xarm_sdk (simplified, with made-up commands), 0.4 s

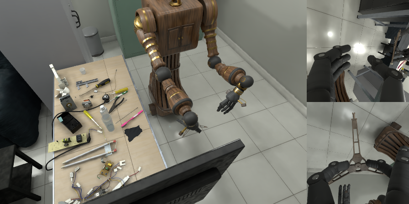R 666 -132 720, -28 28 -92, -87 -48 12, 33, tips 0 -27 129, 23 93 137, 0 24 131, -23 90 138. L 628 106 731, 12 -61 -78, 12 -78 62, 39, tips 0 32 145, 23 -25 146, 0 -25 146, -23 -25 146. Camera 1172 -513 1731, -60 17 -78, 33 94 -4
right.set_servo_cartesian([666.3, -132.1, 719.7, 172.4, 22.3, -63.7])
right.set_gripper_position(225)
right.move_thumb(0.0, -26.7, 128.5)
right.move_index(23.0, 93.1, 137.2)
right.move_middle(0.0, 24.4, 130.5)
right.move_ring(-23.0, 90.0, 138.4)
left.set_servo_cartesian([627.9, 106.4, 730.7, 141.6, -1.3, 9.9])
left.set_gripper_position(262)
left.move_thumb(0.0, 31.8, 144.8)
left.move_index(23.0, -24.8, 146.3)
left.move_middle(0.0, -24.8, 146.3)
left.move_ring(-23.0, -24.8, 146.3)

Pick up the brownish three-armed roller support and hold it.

right.set_servo_cartesian([634.0, -71.4, 671.3, 172.9, 35.0, -70.4])
right.set_gripper_position(126)
right.move_thumb(0.0, -24.3, 127.3)
right.move_index(23.0, 94.7, 136.2)
right.move_middle(0.0, 21.0, 129.3)
left.set_servo_cartesian([609.9, 72.5, 712.1, 131.7, -0.9, 12.5])
left.set_gripper_position(241)
left.move_thumb(0.0, 27.4, 144.4)
left.move_index(23.0, -26.2, 146.2)
left.move_middle(0.0, -26.2, 146.2)
left.move_ring(-23.0, -26.2, 146.2)
